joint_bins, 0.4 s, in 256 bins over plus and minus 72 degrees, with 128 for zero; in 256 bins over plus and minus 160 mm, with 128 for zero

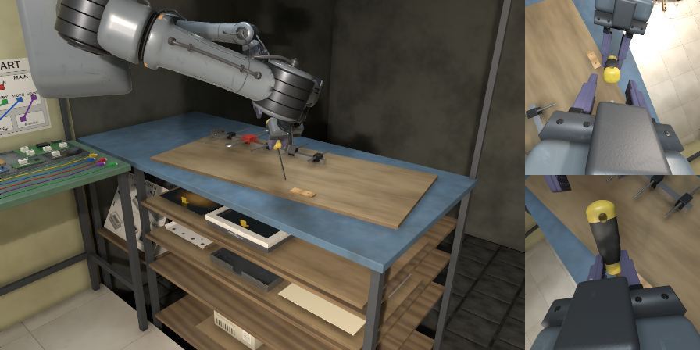R joints 67 16 -87 79 -44 3 55, 501 132 169, 1 71 -71, 100 -1 0, 27. L joints 72 58 -78 96 -62 24 40, 499 207 249, 0 -66 -75, -100 0 1, 50. Torso joints 588. Base. Camera 66 -1032 568, 29 88 -38, 95 -32 0

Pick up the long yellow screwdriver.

128 128 128 128 128 128 128 0 125 125 127 127 131 125 129 137 128 128 128 128
